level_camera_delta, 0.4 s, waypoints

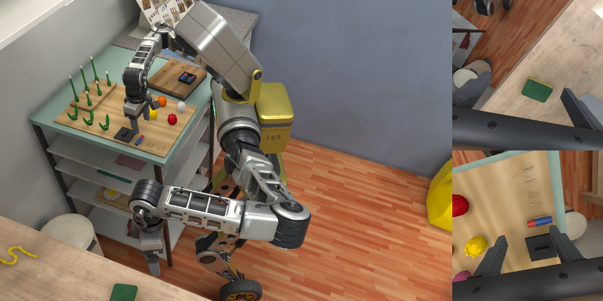R -263 976 1010, 1 100 0, -36 0 -93, 66. L -130 847 446, 0 100 0, 11 0 -99, 110. Base. Camera 1056, 4 74 67, 100 -5 0

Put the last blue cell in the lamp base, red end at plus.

R489503480499499500500 L500500500500500500500 B500500500
